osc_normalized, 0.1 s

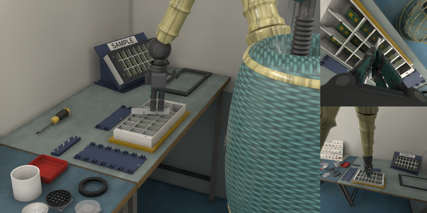R 482 -460 98, 2 2 -100, -26 97 2, 3. Base. Camera 185 1008 790, 17 -89 -42, -98 -20 2

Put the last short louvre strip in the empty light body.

[-0.024, -0.153, -0.002, 0.001, -0.002, -0.167, 1.00, 0.000, 0.000, 0.000]
